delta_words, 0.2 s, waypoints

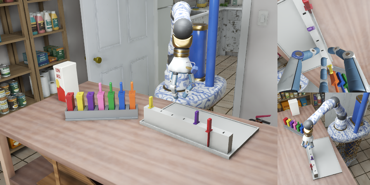R 140 453 1066, -6 99 -10, -100 -5 8, 27, tips 0 -21 147, 19 11 147, -18 11 146. Base. Camera 1611, -1 38 92, 100 4 0

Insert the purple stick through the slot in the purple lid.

R right 46 down 11 near 28 tipaway 1 cw 5 open 1t500499500i499499500m500500500 B500500500
